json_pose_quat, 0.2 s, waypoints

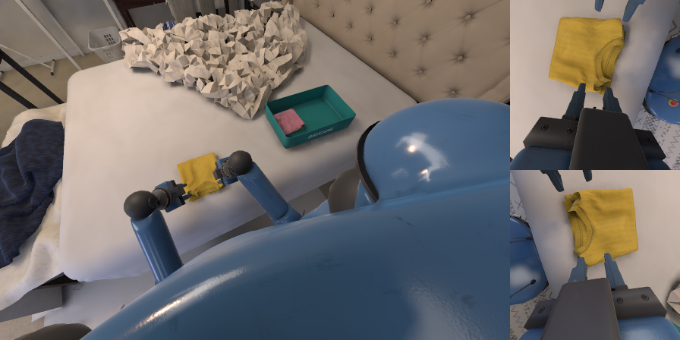R 434 -39 106, 41 31 -86, 91 -7 41, 35. L 433 107 105, 39 -33 -86, -91 -5 -40, 35. Base. Camera 88 -29 740, 42 -22 -88, -45 -89 0
{"right": {"position": [0.434, -0.039, 0.106], "rotation": [0.035, 0.681, 0.682, 0.263], "gripper": 0.035}, "left": {"position": [0.433, 0.107, 0.105], "rotation": [0.026, -0.674, 0.689, -0.266], "gripper": 0.035}, "base": [0.000, 0.000, 0.000]}

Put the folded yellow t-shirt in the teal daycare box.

{"right": {"position": [0.467, -0.038, 0.100], "rotation": [0.018, 0.689, 0.686, 0.231], "gripper": 0.038}, "left": {"position": [0.467, 0.106, 0.100], "rotation": [0.006, -0.679, 0.695, -0.236], "gripper": 0.038}}
